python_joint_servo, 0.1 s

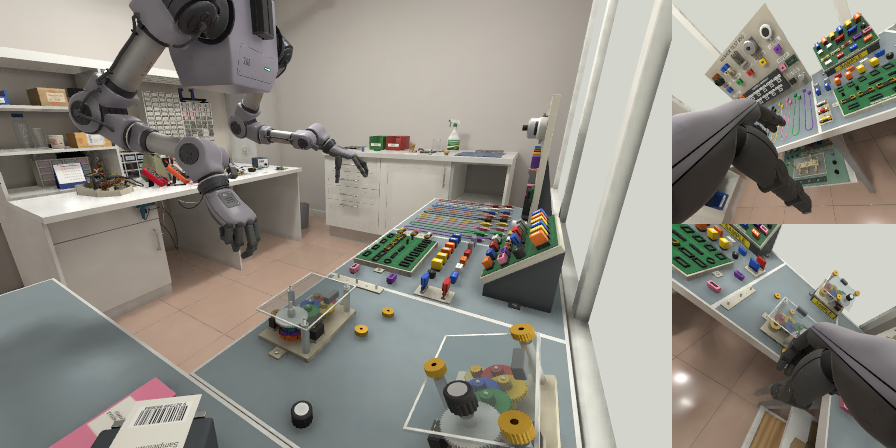R joints -56 2 132 -11 -48 26, 149 -298 125, -11 5 -99, 94 -31 -12, 20, tips 15 29 124, 22 64 125, 5 64 125, -11 40 66, -27 38 59. L joints -46 20 133 -4 -36 23, 289 320 189, 24 0 -97, -97 0 -24, 96, tips 15 12 123, 26 -105 124, 5 -106 125, -16 -106 122, -40 -102 103. Torso joints 575. Base. Camera 503 -867 391, -22 92 -31, 97 22 -1
right.servo_j([-0.983, 0.037, 2.310, -0.196, -0.834, 0.458])
right.gripper.move(0.020)
right.move_thumb(0.015, 0.029, 0.124)
right.move_index(0.022, 0.064, 0.125)
right.move_middle(0.005, 0.064, 0.125)
right.move_ring(-0.011, 0.040, 0.066)
right.move_little(-0.027, 0.038, 0.059)
left.servo_j([-0.808, 0.356, 2.314, -0.072, -0.626, 0.407])
left.gripper.move(0.096)
left.move_thumb(0.015, 0.012, 0.123)
left.move_index(0.026, -0.105, 0.124)
left.move_middle(0.005, -0.106, 0.125)
left.move_ring(-0.016, -0.106, 0.122)
left.move_little(-0.040, -0.102, 0.103)
torso.move(0.575)
base.move(0.000, 0.000, 0.000)

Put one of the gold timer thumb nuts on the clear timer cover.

right.servo_j([-0.973, 0.060, 2.309, -0.178, -0.837, 0.449])
right.move_index(0.022, 0.065, 0.125)
right.move_middle(0.005, 0.065, 0.125)
right.move_ring(-0.011, 0.041, 0.065)
left.servo_j([-0.807, 0.354, 2.314, -0.071, -0.627, 0.404])
